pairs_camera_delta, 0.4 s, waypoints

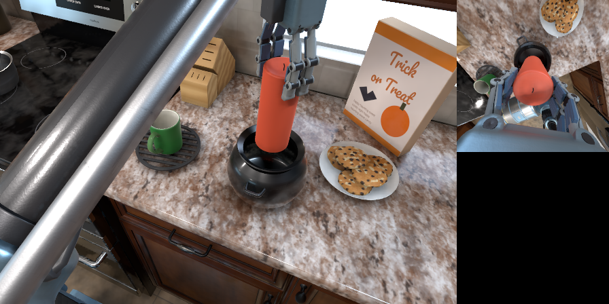R 95 -136 519, -1 68 73, 45 65 -61, 70. Camera 603, 1 -68 -73

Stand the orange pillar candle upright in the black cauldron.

position x=+0 y=+63 z=+69 rotation rx=-0.1 ry=+0.1 rz=-0.1 grip=-16
